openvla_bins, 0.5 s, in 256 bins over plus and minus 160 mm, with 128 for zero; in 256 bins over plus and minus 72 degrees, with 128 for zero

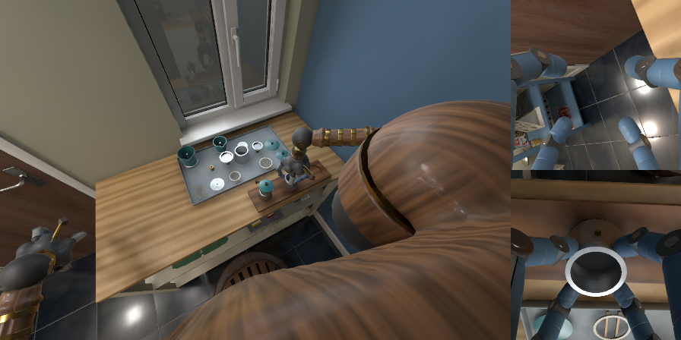R 189 40 893, 2 58 81, -96 -21 17, 60, tips 0 -39 179, 39 0 178, 0 41 179, -41 1 178. L -760 292 651, -63 12 77, 67 -41 62, 90, tips 0 55 179, 54 0 179, 0 -55 179, -54 0 179. Base. Head -29 57. Camera 859, 0 -55 -83

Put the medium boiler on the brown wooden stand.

125 125 134 121 131 126 59 128 128 128 128 128 128 128 128 128 128 128 128 128 128 128 128 128 128 117 128 128 128 128 128 128 128 128 128 128 128 128 128 128 128 128 128
